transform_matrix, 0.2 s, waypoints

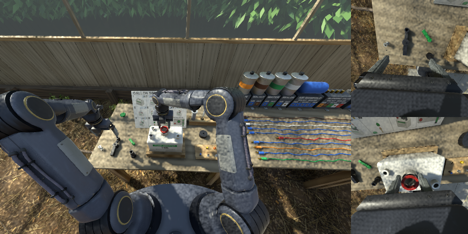R 485 70 212, -3 0 -100, -3 -100 0, 47. L 439 417 195, 0 0 -100, 0 -100 0, 110. Base. Head 0 49. Camera 51 2 798, 66 0 -75, 0 -100 0
right matrix: 0.999 -0.033 -0.033 0.485 -0.033 -0.999 -0.003 0.070 -0.033 0.004 -0.999 0.212; gripper: 0.047
left matrix: 1.000 0.000 -0.001 0.439 0.000 -1.000 -0.002 0.417 -0.001 0.002 -1.000 0.195; gripper: 0.110
base: 0.000 0.000 0.000
head: 0.000 0.851

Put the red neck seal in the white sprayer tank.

right matrix: 0.999 -0.033 -0.039 0.485 -0.033 -0.999 -0.003 0.070 -0.039 0.004 -0.999 0.208; gripper: 0.046
left matrix: 1.000 0.000 0.000 0.439 0.000 -1.000 -0.001 0.417 0.000 0.001 -1.000 0.195
base: 0.000 -0.001 0.000
head: -0.008 0.851
